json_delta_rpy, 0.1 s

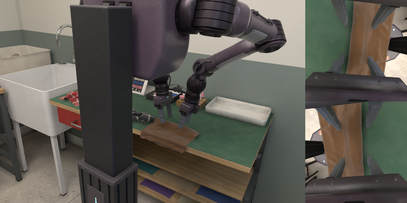R 376 -11 868, -1 21 -98, 100 5 0, 60. L 372 87 868, 2 -21 -98, -100 -6 0, 63. Base. Camera -565 -488 1404, 76 53 -38, 58 -81 2

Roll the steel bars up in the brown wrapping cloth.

{"right": {"position": {"x": -0.6, "y": -0.3, "z": -6.1}, "grip": 0.58}, "left": {"position": {"x": -0.1, "y": 0.1, "z": -5.5}}}
